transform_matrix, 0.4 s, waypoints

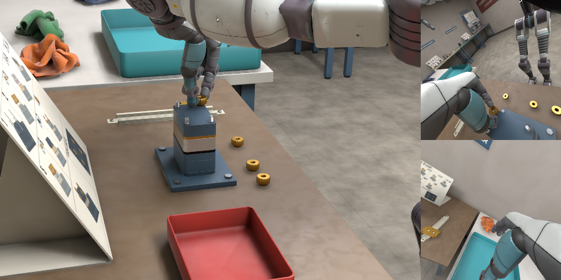R 545 -430 444, 0 0 -100, 100 0 0, 119, tips 21 -14 152, 30 130 154, 6 130 155. L 691 112 135, 0 0 -100, 58 81 0, 10, tips 22 -35 154, 24 -78 155, 9 -54 93. Camera 837 1343 585, -12 -91 -40, -99 13 1
right matrix: 0.001 1.000 0.002 0.545 1.000 -0.001 0.000 -0.430 0.000 0.002 -1.000 0.444; gripper: 0.119; thumb: 0.021 -0.014 0.152; index: 0.030 0.130 0.154; middle: 0.006 0.130 0.155
left matrix: -0.814 0.581 0.003 0.691 0.581 0.814 -0.005 0.112 -0.005 -0.002 -1.000 0.135; gripper: 0.010; thumb: 0.022 -0.035 0.154; index: 0.024 -0.078 0.155; middle: 0.009 -0.054 0.093

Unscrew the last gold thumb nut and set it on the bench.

right matrix: 0.000 1.000 0.000 0.544 1.000 0.000 0.000 -0.429 0.000 0.000 -1.000 0.444
left matrix: -0.966 0.260 0.000 0.691 0.260 0.966 0.000 0.114 0.000 0.000 -1.000 0.134; gripper: 0.000; thumb: 0.024 -0.054 0.148; index: 0.026 -0.062 0.150; middle: 0.009 -0.054 0.087
